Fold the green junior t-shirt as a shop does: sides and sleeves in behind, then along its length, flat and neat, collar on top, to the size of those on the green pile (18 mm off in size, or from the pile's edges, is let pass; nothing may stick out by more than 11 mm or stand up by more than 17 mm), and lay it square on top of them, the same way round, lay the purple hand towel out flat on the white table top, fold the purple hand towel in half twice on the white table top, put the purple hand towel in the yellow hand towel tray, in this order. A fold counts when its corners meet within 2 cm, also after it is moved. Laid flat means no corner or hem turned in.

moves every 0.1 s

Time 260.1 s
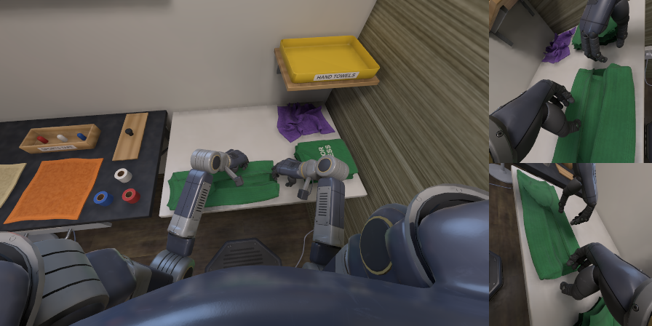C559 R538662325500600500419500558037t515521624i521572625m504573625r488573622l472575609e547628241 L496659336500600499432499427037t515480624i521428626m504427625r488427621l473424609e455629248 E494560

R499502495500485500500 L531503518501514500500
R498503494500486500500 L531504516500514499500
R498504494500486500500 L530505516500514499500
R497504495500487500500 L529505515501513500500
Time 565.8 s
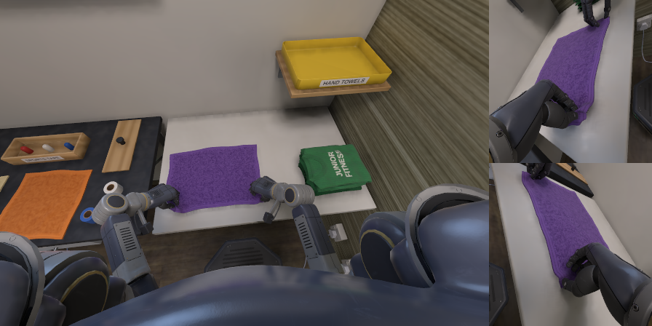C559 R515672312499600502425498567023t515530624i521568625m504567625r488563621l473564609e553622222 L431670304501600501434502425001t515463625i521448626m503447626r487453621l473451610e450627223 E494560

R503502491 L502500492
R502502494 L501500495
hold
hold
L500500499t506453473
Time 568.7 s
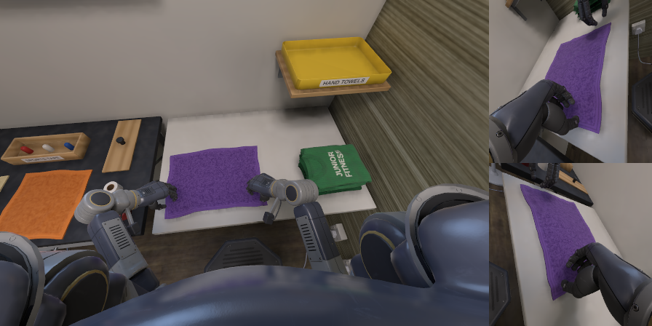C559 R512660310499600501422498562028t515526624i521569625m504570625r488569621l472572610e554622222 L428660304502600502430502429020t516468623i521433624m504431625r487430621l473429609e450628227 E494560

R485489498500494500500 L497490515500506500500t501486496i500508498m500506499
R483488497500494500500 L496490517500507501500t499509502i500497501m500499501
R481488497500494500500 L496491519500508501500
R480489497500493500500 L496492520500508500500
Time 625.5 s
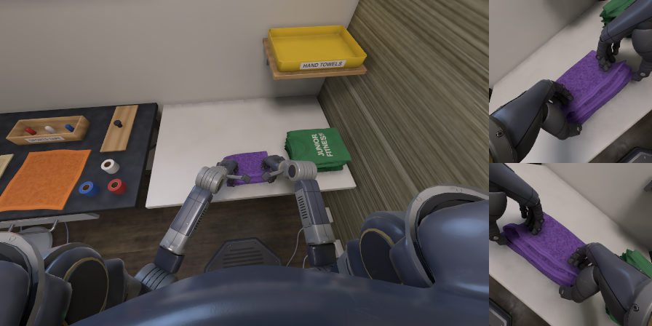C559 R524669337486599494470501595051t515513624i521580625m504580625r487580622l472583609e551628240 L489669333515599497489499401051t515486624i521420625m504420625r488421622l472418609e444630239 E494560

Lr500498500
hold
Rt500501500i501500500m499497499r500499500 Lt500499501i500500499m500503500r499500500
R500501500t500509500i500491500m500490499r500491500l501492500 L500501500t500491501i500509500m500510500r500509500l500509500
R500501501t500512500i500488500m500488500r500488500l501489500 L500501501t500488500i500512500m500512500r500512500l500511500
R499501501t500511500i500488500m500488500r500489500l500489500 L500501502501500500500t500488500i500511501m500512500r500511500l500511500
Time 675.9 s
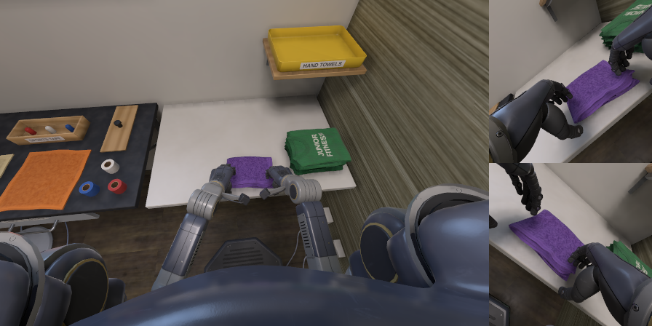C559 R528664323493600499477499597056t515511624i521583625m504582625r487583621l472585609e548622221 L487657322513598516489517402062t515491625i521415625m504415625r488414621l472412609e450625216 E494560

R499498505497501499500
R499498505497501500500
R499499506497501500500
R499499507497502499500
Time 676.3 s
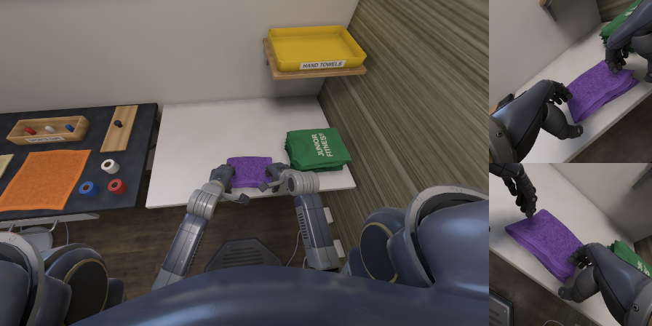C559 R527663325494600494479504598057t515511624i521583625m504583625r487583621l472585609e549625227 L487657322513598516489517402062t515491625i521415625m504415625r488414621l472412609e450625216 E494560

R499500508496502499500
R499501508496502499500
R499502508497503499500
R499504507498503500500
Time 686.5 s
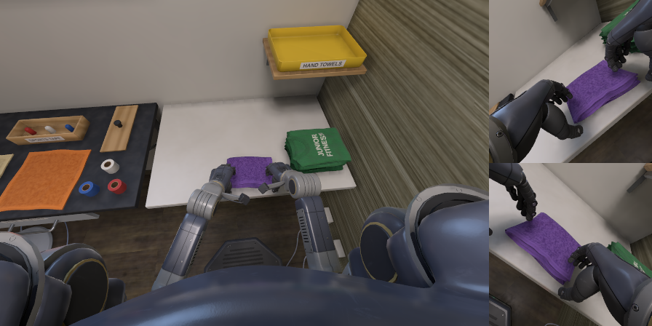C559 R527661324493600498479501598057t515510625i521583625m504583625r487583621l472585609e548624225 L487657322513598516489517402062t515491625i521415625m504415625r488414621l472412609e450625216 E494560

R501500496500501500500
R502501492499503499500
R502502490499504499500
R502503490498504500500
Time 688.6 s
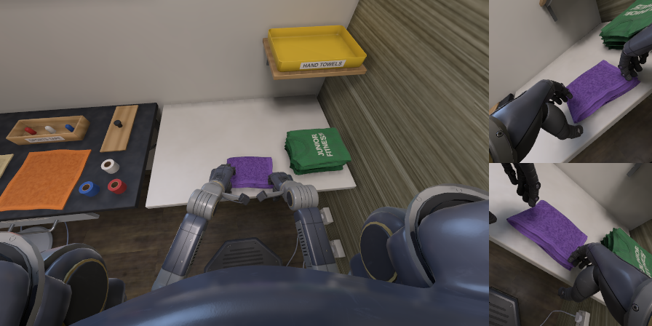C559 R529665317494600495489505599058t515510625i522583625m505583625r487583621l472585609e547620217 L487657322513598516489517402062t515491625i521415625m504415625r488414621l472412609e450625216 E494560

R498490507502496501500i499500500m499500500
R498491510503495501500
R497492512502495500500
R497495512502497500500
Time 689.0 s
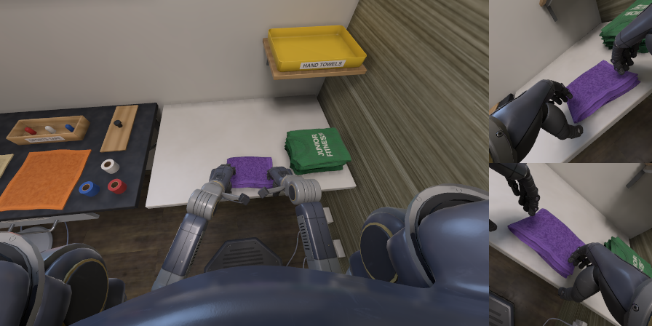C559 R528662321494600497482502598057t515510625i521583625m504583625r487583621l472585609e548623222 L487657322513598516489517402062t515491625i521415625m504415625r488414621l472412609e450625216 E494560

R498497511502498500500
R499498506501498500500
hold
hold
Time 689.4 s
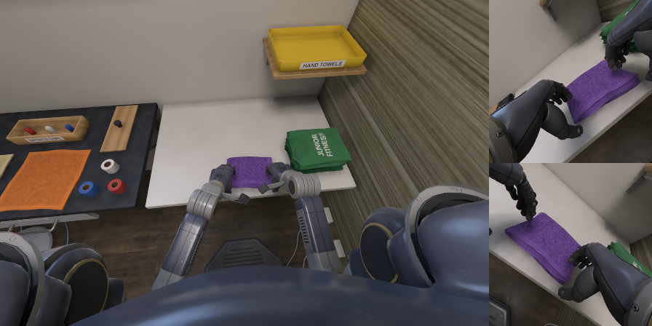C559 R527661325494600498479500598057t515510625i521583625m504583625r487583621l472585609e549624225 L487657322513598516489517402062t515491625i521415625m504415625r488414621l472412609e450625216 E494560

hold
R500498502t500504500i500498500m500499500r500497500l500497500 L500499503500500499500t500496500i500506500m500505500r500505500l500506500
R500497506499500501500t501518498i500491499m500495499 L500499507499500499500
R499496508t500505500i500497500m500498500 L499499510498500500500m500505500r500505500
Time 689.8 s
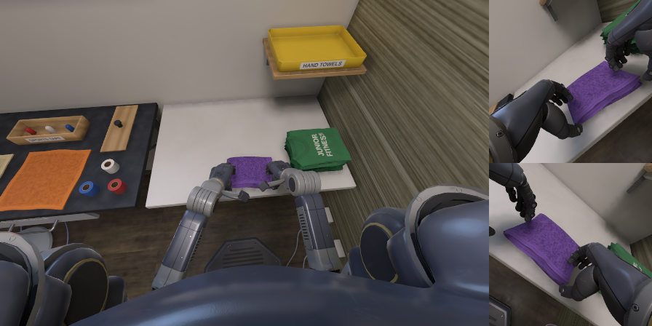C559 R527660326493600498479501598044t515520624i521578625m504580625r487581621l472582609e549625227 L487657324514598515489516402054t515488625i521420625m504419625r488418621l472418609e450626218 E494560

R499496510499499501500t501519497i500489499m500493499 L500498510498501500500t501500500i500501500m499500500
R499497510499499501500t499493500i500502500m500499500 L500498511498501499500t501492499i500504500m500502500
R500496511499500502500i500503500 L500499512497501499500t500498500i500501500m500501500
R500496512499499502500 L500499513497501500500t500493499i500504500m500503500
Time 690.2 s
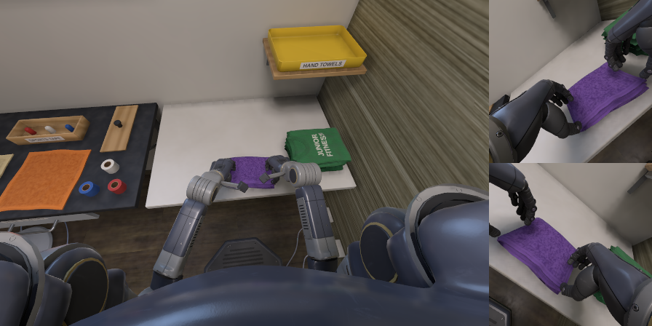C559 R527658331490599496478502598046t515517624i521578625m504578625r487580621l472582609e549627233 L487657330515598510488512401048t515484624i521422625m504421625r488419621l472418609e448628227 E494560

R499497513 L500498514497501500500t500502500i500499500m500501500
R499497514499499501500 L500498515497501499500t500502500
R498497514499499502500 L500499515497501499500m500499500
R499498515499499502500 L500499516497501500500i500499500
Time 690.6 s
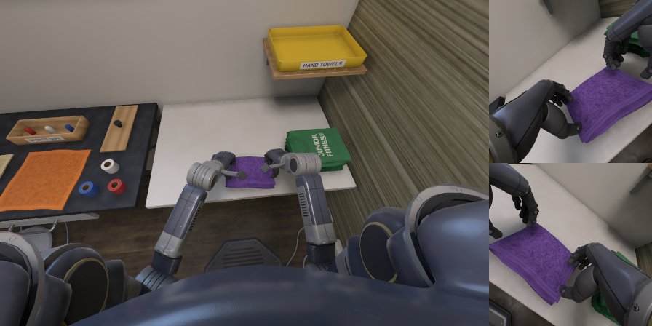C559 R526658338488599494477503597049t514515624i521579625m504579625r487580621l472582609e551629242 L487656336516599505486507401049t515485624i521422625m504421625r488419621l472418609e445629237 E494560

R499499515498499502500 L501499517497501500500
R498500517 L501500518496501499500
R497500518499500501500 L501501518496501500500
R497501518 L501502519496500500500
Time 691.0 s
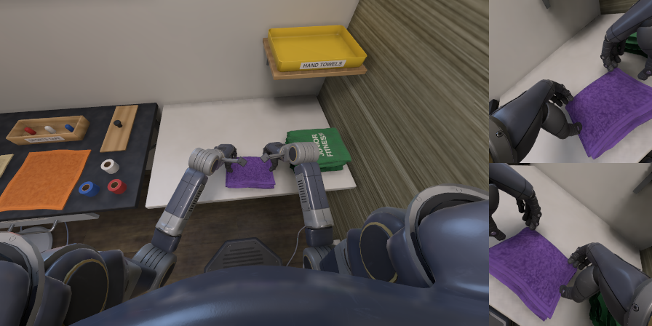C559 R525658346487599491476505597049t514515624i521579625m504579625r487580621l472582609e552630251 L487657344516599499485501401050t515486624i521421625m504421625r488419621l472418609e441629250 E494560

R498502518499500501500 L502503519496500500500
R498503517498499501500 L502503518496501500500
R498504515 L501505516496501500500
R498504512499500500500 L500506513496500500500
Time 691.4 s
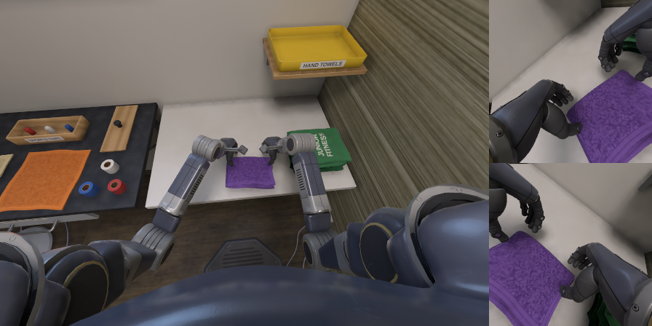C560 R524660353486598489475507596049t514515624i521579625m504579625r487580621l472582609e553629260 L488659352516598492484494401050t515486624i521421625m504421625r488419621l472418609e439627262 E494560

R498505509499500501500 L500506510497500500500
R499508506 L500509507
R500512504 L500512505
R500513503 L499513503500500500500
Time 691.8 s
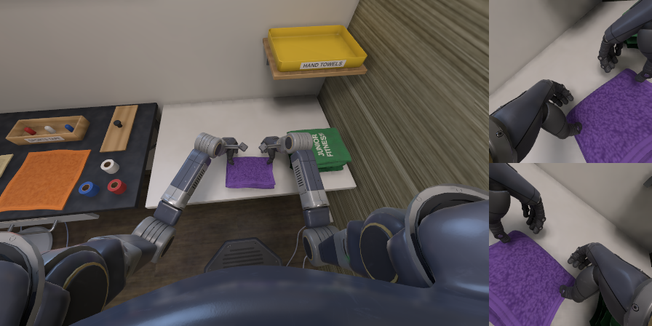C560 R524664356485598488475508596049t514515624i521579625m504579625r487580621l472582609e553629263 L488664355516598490484492402050t515486624i521421625m504421625r488419621l472418609e439625266 E494560

R500512502 L499512501
R499511500 L500511500
R499510499 L500511499
R500509499 L500509499e497499501
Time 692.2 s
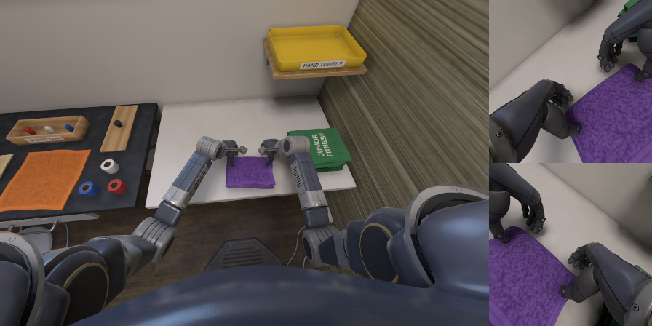C560 R524669357485598488475508596049t514515624i521579625m504579625r487580621l472582609e553629262 L488669356516598489484492402050t515486624i521421625m504421625r488419621l472418609e439625266 E494560

R500507499 L500507499
R500504498 L499504500
Rt501500501 L500502499
R500501499t501499501
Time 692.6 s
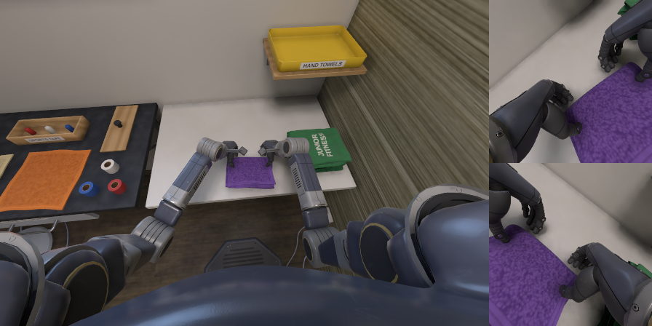C559 R524670357485598488475508596049t515515624i521579625m504579625r487580621l472582609e553629262 L488671356516598489484492402050t515486624i521421625m504421625r488419621l472418609e438625267 E494560

hold
hold
hold
R500501497499500499500t500505500i500495501m500496501r500495500l500496500 L499501498499500500500t500495500i500505500m500505500r500505500l500506500
R500502496497500499500 L499501496498500500500
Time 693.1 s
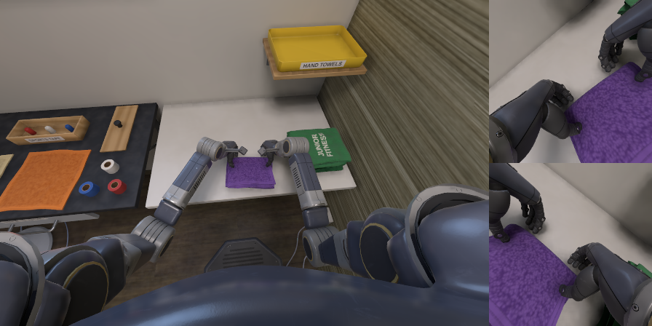C559 R524670356486598487475509596045t515517625i521577626m504577625r487578622l472580609e553629263 L488670356516598488484491402046t515485624i521424625m504423625r488422622l472421609e438625267 E494560

R500502496497500499500t500505500i500495500m500495500r500495500l500496500 L499502496497500500500t500495500m500505500r500505500l500506500
R501501496498500499500t500504500i500494500m500494500r500495500l500495500 L499502496t500496500i500504500m500505500r500505500l500505500
R501501496t500504500i500493500m500494500r500495500 L500501496499500501500t500496500i500504500m500505500r500505500l500506500
R500501496t500504500m500495500r500495500l500495500 L499501495t500496500i500504500m500505500r500505500l500505500
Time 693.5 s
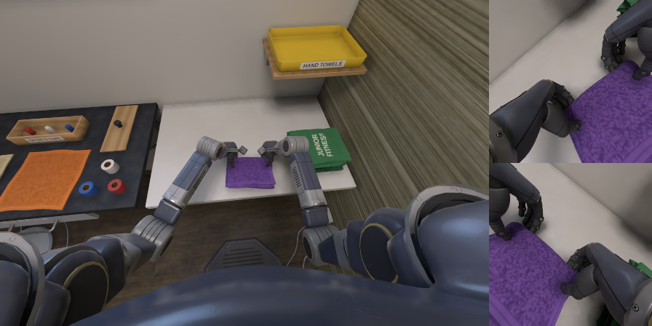C559 R524671355487598484475512596033t515522625i521570626m504570626r487571621l472574609e553629263 L488671354515598485484488402036t515480624i521429625m504429625r488428621l472428609e438625267 E494560

R501500495502500501500t500504500i500493500m500494500r500495500l500495500 L499500495502500500500t500496500i500504500m500505500r500505500l500505500
R501500494504500501500t500505500i500493500m500494500r500495500l501495500 L499500495504500499500t500496500i500504500m500505500r500505500l500505500
R501500494505500501500t500505500i500493500m500494500r500495500l501495500 L499499494505500499500t499496500i500505500m500505500r500505500l500505500
R501500494506500502500t500505500i500492500m500494500r500495500l500495500 L499500494506500499500t499496500i500505500m500505500r500505500l501505500
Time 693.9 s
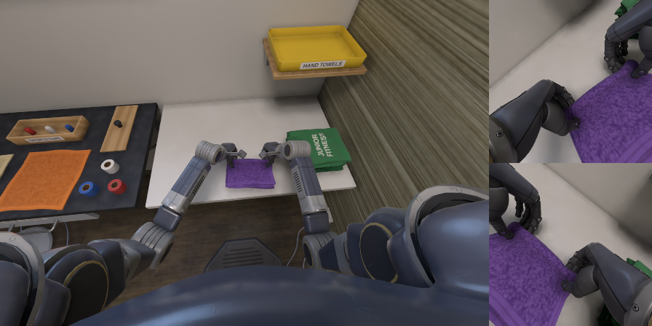C559 R525670354485598490475506597021t515527625i521563626m504563626r487565622l473568609e553629259 L487670353516598491484494401026t515475624i521433625m504435625r488434622l472434609e439626263 E494560

R501500494507500502500t500505500i500492500m500494500r500495500l500495500 L499500494507500499500t499496500i500505500m500505500r500505500l501505500
R501500495507500502500t500505500i500491499m500494500r500495500l500495500 L499500494507500499500t500496500i500505500m500506500r500505500l500505500
R502500495506500502500t500505500i500490499m500493499r500495500l500494500 L499500494507500499500t500496500i500506500m500506500r500505500l500505500
R502500495506500502500t500506500i500490498m500493499r500495500l500495500 L499500494507500499500t500495500i500506500m500507499r500505500l500505500
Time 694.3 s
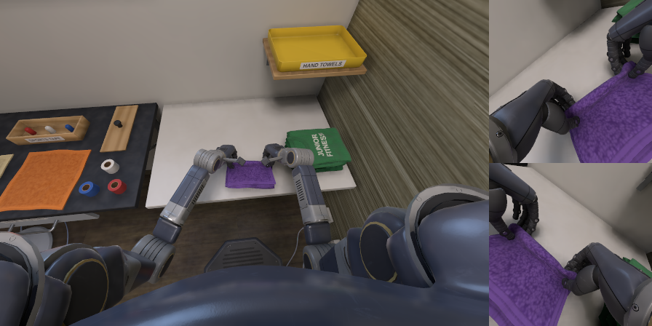C559 R525670352482598499474496597012t515530625i521557627m504557626r487559622l472561609e552630252 L487669352518598502484505401020t516473624i521437626m504439627r488440622l472441609e440628256 E494560

R501500495505500501500t500506500i500490498m500493499r500495500l500494500 L498501496505500499500t500495500i500507499m500508499r500505500l500505500
R501501497503500500500t500502499i500494498m500493499r500495500l500494500 L498501497503500500500t499494500i500508499m500508499r500505500l500505500
Rm501492499r500495500l500494500 Lt499498499i500509499m500503498r500505500l500505500
Rm501492498r500495500l500494500 Lt499498499r500506500l500505500
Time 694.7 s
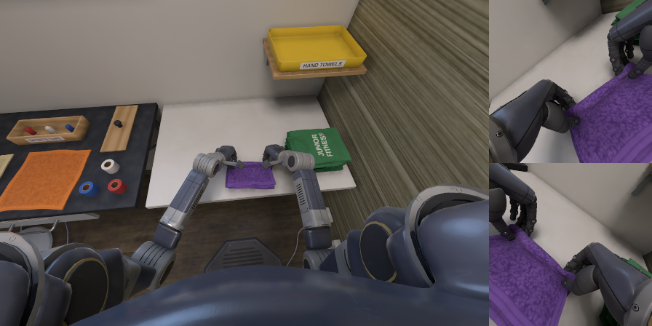C559 R525669352481598503474492596010t516529625i522555627m504553627r487553622l472554610e551630249 L487669351518598506484509402017t516473625i522441627m504441627r488445622l472447609e440629252 E494560

Rt500515497i499490497m501496497r500493500l501494500 L499502499500499500500t499491498i499506498m500506497r500506499l500503500
Rt501525493i498485495m501494496 Lt500480495i499510496m501509497
Rt502532489i498481493m501492495 Lt501471491i498514494m501510497r500503499
Rt502530488i497481492 Lt502469489i499516493m501510496
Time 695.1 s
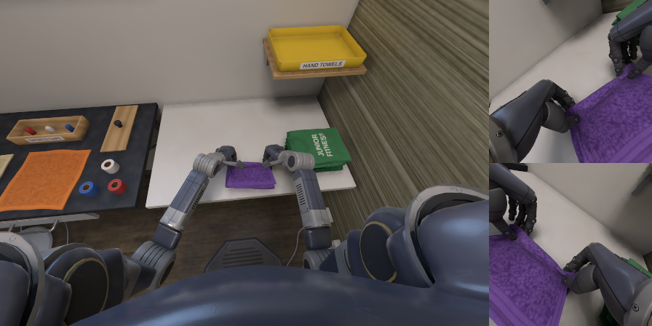C559 R525669352481598503474492596005t517533625i524552626m505553627r487548622l473549610e551630249 L487669351518598506484509402010t518468624i521444626m504443626r487449622l472449609e441629252 E494560

Rt502530488m500490495
hold
Rm500489495 Li498515494m500510496r500502500
R501501498t500531488 Lt499474490
R501499498 L499499499l500501500
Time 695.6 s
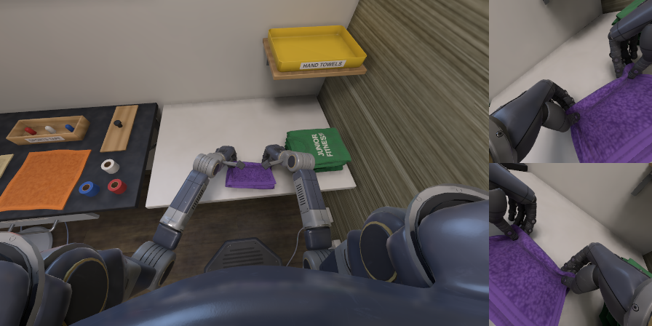C559 R525669352481598503474492596004t518533625i528551626m504553627r487548622l473549610e551630249 L487669351518598506484509402008t519467624i521443626m503445626r487450622l472449609e441629252 E494560

R501496498 L499496498i498516494r500502499
R501493498501500500500 L499492498t499474490i499517494m502510496
R501489497 L499489497501500500500l501501500
R502486497 L499486497t499473489m501510495r501502500
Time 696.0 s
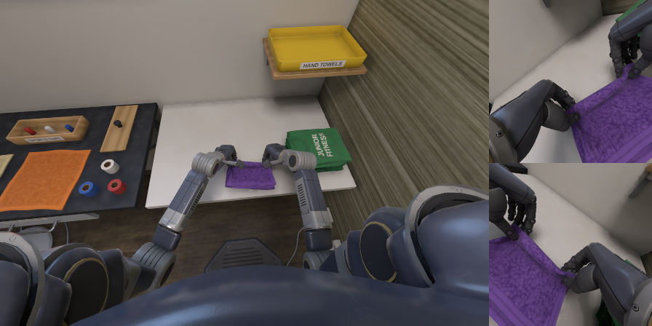C560 R525666351481598504474491596004t518533625i528551626m504553627r487548622l473549610e551629248 L487666350519598506484509402007t520467624i523444626m505445627r487451622l472450609e441629251 E494560

R501484497 L499484497i497517493m500511495
R501482496501500500500 L499482497501500500500
R501481496501500500500 L500481496
R501480495502500501500 L499480495501500500500t499472489
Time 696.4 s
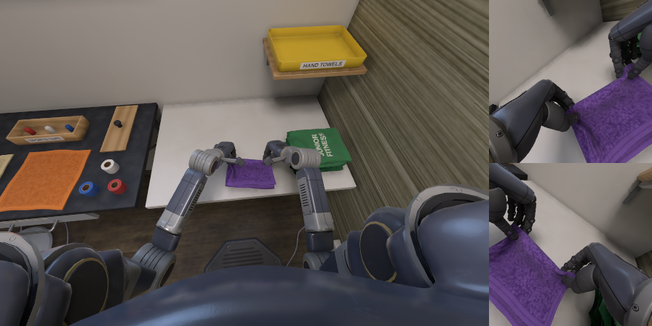C559 R525658350481598505474490596004t518533625i528551626m504553627r487548622l473549610e551629248 L488658349519598507484510402007t519467624i519444626m503446626r488453622l473451609e441629250 E494560

R501479494 L499479494502500500500
R502479493502500500500 L499479493502500500500
R502478492503500500500 L500478492502500500500i500518493
R502478492503500501500 L500478492502500500500
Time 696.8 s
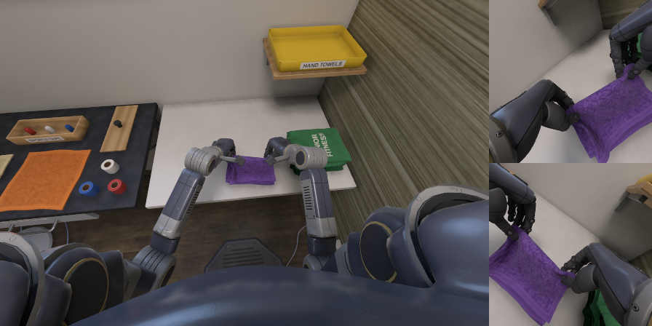C559 R525649347480598509474486596004t518533625i528551626m504553627r487548622l473549610e551629246 L488649346519598510484514402006t519466624i519443626m503446626r488453622l473451609e441629249 E494560

R502477492502500501500 L500478492503500499500
R502477492502500500500 L500478492503500499500m502511495
R501478493503500500500 L499478493503499500500
R501479494503500501500 L499478494503499500500
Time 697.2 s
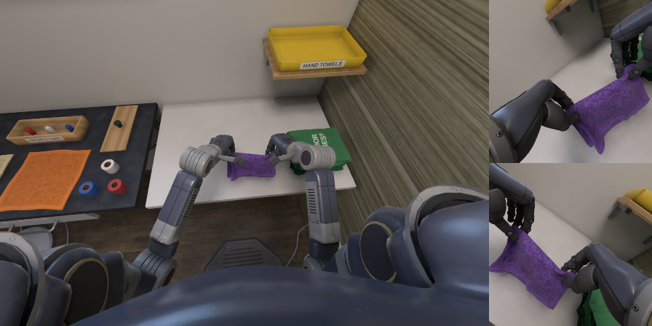C559 R526639344479597512475482595004t518533625i528551626m504553627r487548622l473549610e551629245 L488639343520597515485518403006t520466624i518444626m504446627r488453622l473451609e442629248 E494560

R502479495503500501500 L500479495502500500500
R502480496 L500480496502500500500
R501481496502500500500m501489494 L500482496503500499500
R501483497503500501500 L499483496
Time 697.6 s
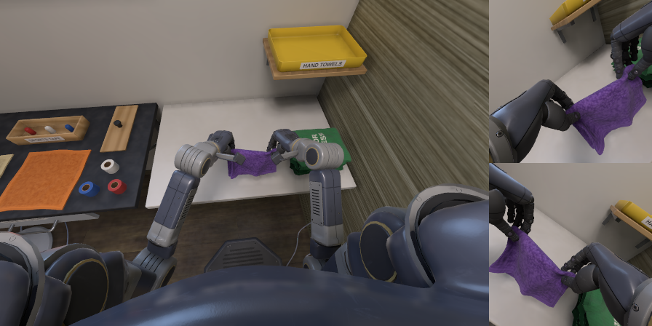C559 R526631343478596516475479594004t518533625i528551626m504553627r487548622l473549610e551629245 L488631342521596518484522404006t520466624i518444626m505446627r488453622l473451609e442629249 E494560

R501485497 L499485497502500500500
R501487497502500500500i491483493 L500487497502500500500
R501488497502500500500 L500489498
R500491498 L499491498501500500500i502519493
